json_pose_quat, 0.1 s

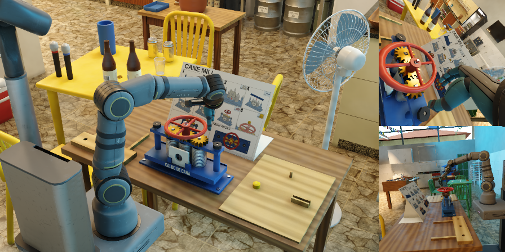R 453 -99 221, 1 -2 -100, 88 48 0, 48, tips 13 9 104, 18 69 105, 4 70 105. Base. Camera -652 -720 985, 72 46 -52, 53 -85 0
{"arm": {"position": [0.453, -0.099, 0.221], "rotation": [0.007, 0.512, 0.859, -0.005], "gripper": 0.048, "thumb": [0.013, 0.009, 0.104], "index": [0.018, 0.069, 0.105], "middle": [0.004, 0.070, 0.105]}, "base": [0.000, 0.000, 0.000]}

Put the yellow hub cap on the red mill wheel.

{"arm": {"position": [0.464, -0.167, 0.190], "rotation": [0.007, 0.595, 0.803, -0.006], "index": [0.018, 0.070, 0.105], "middle": [0.004, 0.069, 0.105]}}
